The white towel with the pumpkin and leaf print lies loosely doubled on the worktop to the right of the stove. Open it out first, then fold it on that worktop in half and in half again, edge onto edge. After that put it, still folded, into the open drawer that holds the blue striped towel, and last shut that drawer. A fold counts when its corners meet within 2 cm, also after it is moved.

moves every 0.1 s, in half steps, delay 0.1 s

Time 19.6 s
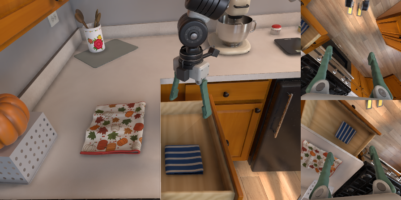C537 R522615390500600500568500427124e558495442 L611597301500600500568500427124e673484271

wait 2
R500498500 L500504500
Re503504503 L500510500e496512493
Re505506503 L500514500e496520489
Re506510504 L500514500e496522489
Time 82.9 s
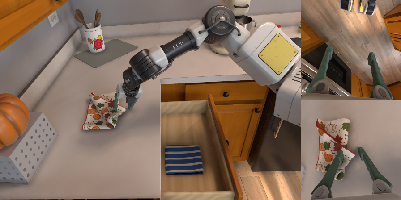C537 R454655444463585537591526531052e549565436 L611666301500600500568500427124e658567249

R486498496
R484498495500500500465
R484498495
R484498495500500500492
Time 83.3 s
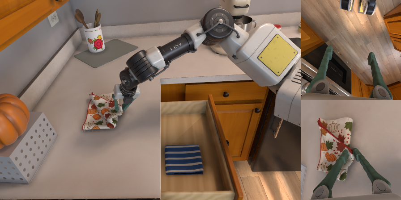C537 R450654444463585537591526531008e547566434 L611666301500600500568500427124e658567249

R486498496500500500495
R491500499
R496500499
R497500499
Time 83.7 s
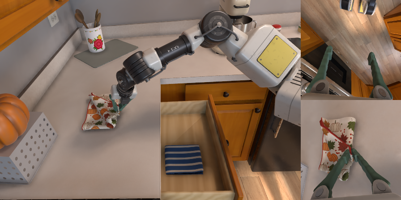C537 R448654443463585537591526531004e546567432 L611666301500600500568500427124e658567249

hold
hold
R497484499500498500500
R490464495503496501500
R473442481506490500500
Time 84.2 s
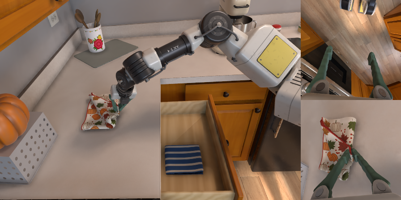C537 R448652443463585537591526532004e546566430 L611666301500600500568500427124e658567249

R453430471512484498500
R433442456516476499500e474512418
R423466449520472498500e464538415
R417496449521470500500e460552414
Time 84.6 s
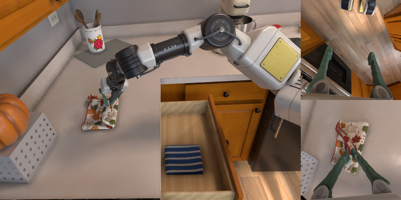C537 R439640437460583538587522544004e543566418 L611666301500600500568500427124e658567249

R416518447521468500500
R428540454517472501500
R442552462513478500500
R461548477509484501500
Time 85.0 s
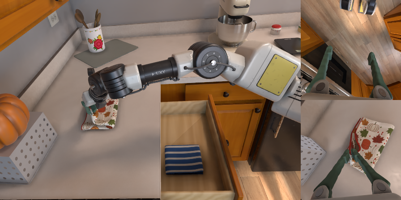C537 R420644425452578541575511566004e533584398 L611666301500600500568500427124e658567249

R477536488504490501500
R491516497
R498506501500498500500
R500500500
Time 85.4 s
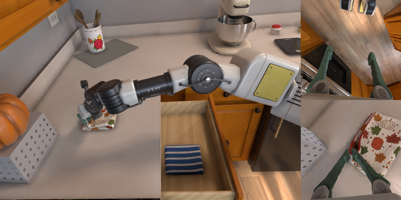C537 R416651423450577541571509570004e531587397 L611666301500600500568500427124e658567249

hold
hold
R500498500500500500510
R500494500500500500535
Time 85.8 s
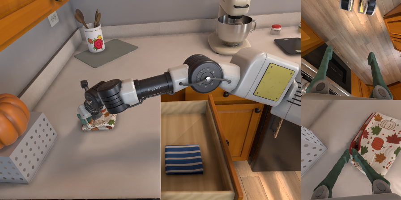C537 R416651423450576540570509571007e531587397 L611666301500600500568500427124e658567249

R500490500
R500488500500500500537
R500484500
R500480500500500500511
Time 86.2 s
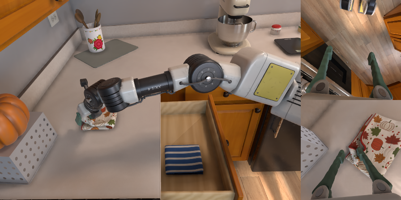C537 R416648423450577540570509571052e532587397 L611666301500600500568500427124e658567249

R500480500
R500484500
R500492500
hold
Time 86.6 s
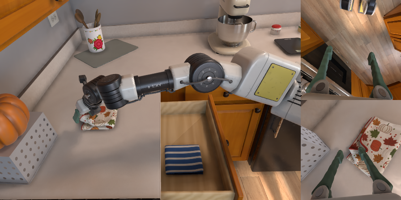C537 R416645423450577540570509571054e532586396 L611666301500600500568500427124e658567249

hold
R501488504500500500497
R507476508500500500480
R519474526498500501500
R533482544496500501460
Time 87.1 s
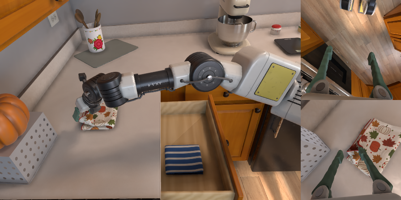C537 R416642423450577540570509571051e532584397 L611666301500600500568500427124e658567249

R543494556494500502500
R546502559492500501475
R541506548494500500500
R527506533496500499500
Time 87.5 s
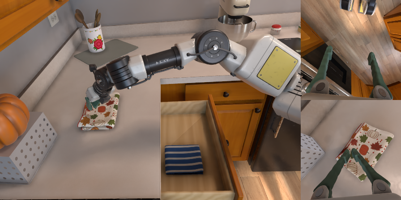C537 R426641436449578537570513570000e541569417 L611666301500600500568500427124e658567249

R514504517
R504502505
hold
hold
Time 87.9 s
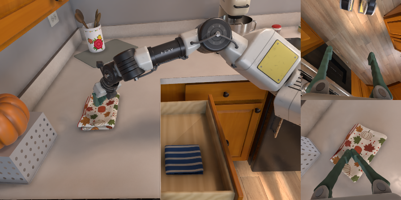C537 R429641439449578536570514570000e542568421 L611666301500600500568500427124e658567249

R499500511500494500510
R500502521503486501512
R501504535503478503500
R499504544503470503512
